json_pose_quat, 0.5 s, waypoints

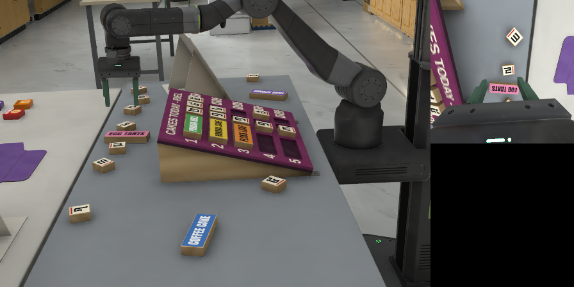R 748 147 955, 4 1 -100, 100 9 4, 66. Base. Camera 461 1640 1424, 2 -93 -38, -100 0 -5
{"arm": {"position": [0.748, 0.147, 0.955], "rotation": [0.014, 0.676, 0.736, 0.017], "gripper": 0.066}, "base": [0.000, 0.000, 0.000]}

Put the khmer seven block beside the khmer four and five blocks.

{"arm": {"position": [0.780, 0.135, 0.869], "rotation": [0.002, 0.671, 0.742, 0.001]}}
